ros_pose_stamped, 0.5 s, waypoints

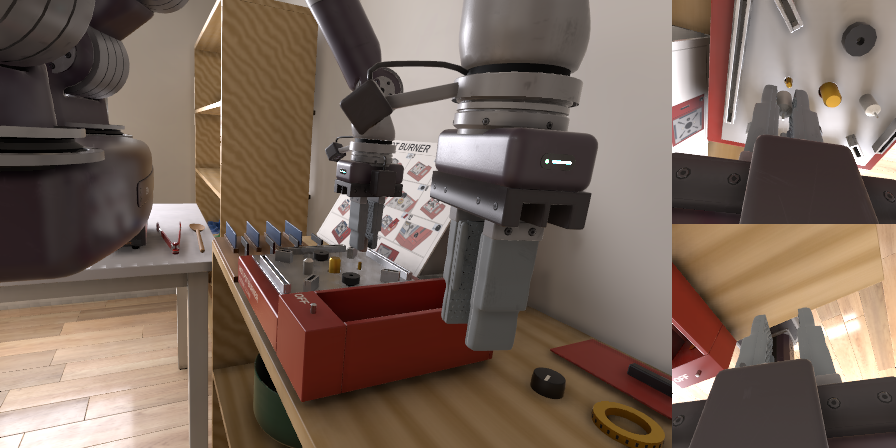R 352 -313 150, 0 0 -100, -26 -97 0, 26. L 453 30 106, -1 1 -100, -100 -9 1, 14. Base. Camera 158 -492 262, 41 88 -22, 91 -41 7
right_pose: {position: {x: 0.3520, y: -0.3125, z: 0.1502}, orientation: {x: 0.991, y: -0.131, z: -0.001, w: 0.000}}
right_gripper: {position: 0.0258}
left_pose: {position: {x: 0.4533, y: 0.0304, z: 0.1061}, orientation: {x: 0.737, y: -0.676, z: -0.005, w: 0.000}}
left_gripper: {position: 0.0139}
base: {forward: 0.0000, left: 0.0000, turn_left: 0.000}

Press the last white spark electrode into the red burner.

right_pose: {position: {x: 0.3517, y: -0.3120, z: 0.1502}, orientation: {x: 0.991, y: -0.131, z: -0.001, w: 0.000}}
left_pose: {position: {x: 0.4531, y: 0.0291, z: 0.0971}, orientation: {x: 0.735, y: -0.678, z: -0.003, w: 0.002}}
left_gripper: {position: 0.0000}
base: {forward: 0.0001, left: -0.0001, turn_left: 0.000}
